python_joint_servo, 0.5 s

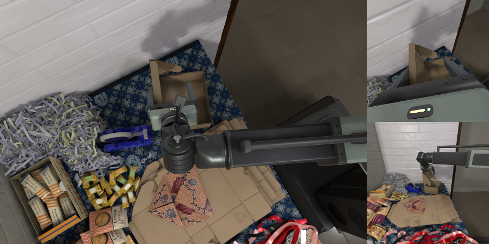R joints -65 189 -48 -87 88, 531 570 200, 69 -28 -67, -37 -93 0, 95. Torso joints 592. Camera 316 651 988, 15 -9 -99, -50 -87 0
arm.servo_j([-1.127, 0.189, -0.836, -1.524, 1.531])
arm.gripper.move(0.095)
torso.move(0.592)

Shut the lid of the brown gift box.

arm.servo_j([-1.127, 0.128, -0.836, -1.531, 1.537])
